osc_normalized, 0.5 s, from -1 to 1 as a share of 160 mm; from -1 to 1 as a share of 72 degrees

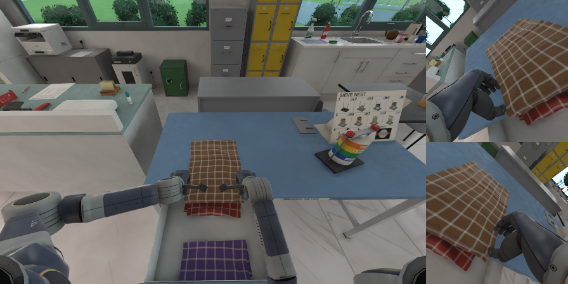R 476 -119 844, 5 0 -100, 100 0 5, 40, tips 15 19 124, 21 74 125, 4 74 125, -13 75 122, -27 76 110. L 475 121 845, 6 0 -100, -100 0 -6, 40, tips 15 -19 124, 21 -74 125, 4 -74 125, -13 -74 122, -27 -76 110. Base. Head 0 44. Camera 115 1 1478, 72 0 -70, 0 -100 0

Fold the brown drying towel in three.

[0.205, -0.007, 0.024, 0.000, 0.007, 0.000, 0.07, 0.001, -0.018, 0.001, 0.000, 0.016, 0.000, -0.001, 0.021, 0.001, 0.000, 0.015, 0.000, -0.001, 0.017, 0.000, 0.205, -0.014, 0.022, 0.000, 0.008, 0.000, 0.07, 0.001, 0.011, 0.000, 0.000, -0.018, 0.000, 0.000, -0.018, 0.000, 0.000, -0.018, 0.000, 0.000, -0.023, 0.000, 0.000, 0.000, 0.000, 0.000, 0.000]
